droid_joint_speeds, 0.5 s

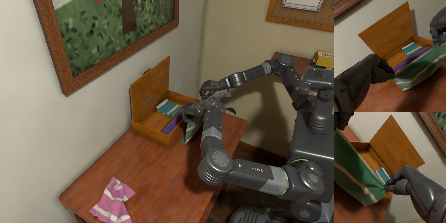R joints 128 53 -111 113 55 -56 58, 593 -211 179, 34 -9 -94, 92 24 31, 0, tips 14 40 126, 24 50 125, 3 50 127, -13 47 122, -28 49 109. L joints 117 29 -92 102 63 -64 76, 577 3 198, 17 -22 -96, -96 17 -21, 0, tips 14 -43 125, 20 -54 127, 4 -50 126, -13 -47 121, -28 -49 109. Torso joints 183. Camera 237 894 982, 37 -69 -62, -88 -47 0

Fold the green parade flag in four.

[-0.07, 0.16, -0.01, 0.33, -0.18, -0.11, 0.21, 1.00, 0.000, 0.000, 0.000, 0.000, 0.000, 0.000, 0.000, 0.000, 0.000, 0.000, 0.000, 0.000, 0.000, 0.000, 0.000, -0.05, 0.07, -0.09, 0.36, -0.28, -0.06, 0.31, 1.00, 0.000, 0.000, 0.000, 0.000, 0.000, 0.000, 0.000, 0.000, 0.000, 0.000, 0.000, 0.000, 0.000, 0.000, 0.000, -0.001]
